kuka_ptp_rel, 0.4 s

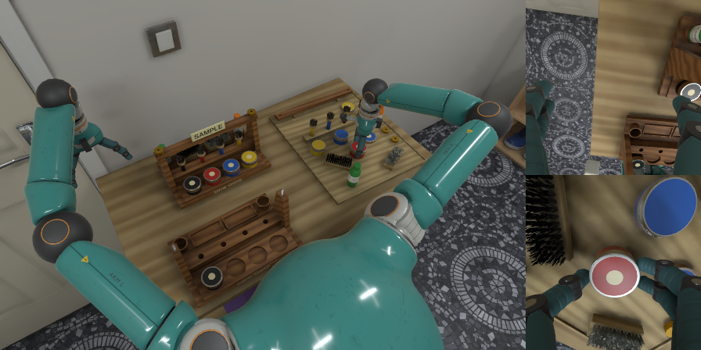R joints 82 116 -67 108 -74 73 -117, 406 -505 47, 0 -1 -100, 65 -76 1, 49, tips 0 -33 146, 12 33 147, -12 33 147. L joints 130 54 -76 50 -81 107 -63, 645 238 225, 0 0 -100, 0 -100 0, 126, tips 0 75 145, 12 -74 147, -12 -74 147. Torso joints 363. Base. Camera -68 218 924, 51 -35 -79, -58 -82 -1

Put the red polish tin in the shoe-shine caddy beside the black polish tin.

R: PTP_REL {A1 1.05, A2 0.90, A3 1.89, A4 0.30, A5 1.03, A6 2.78, A7 0.20}
R: GRIP(33.0)
R: SET_thumb({thumb_x 0.0, thumb_y 6.9, thumb_z -1.6})
R: SET_index({index_x 0.0, index_y -4.9, index_z -0.6})
R: SET_middle({middle_x 0.0, middle_y -4.7, middle_z -0.6})
L: PTP_REL {A1 -0.01, A2 0.05, A3 0.01, A4 0.07, A5 0.01, A6 -0.01, A7 0.02}
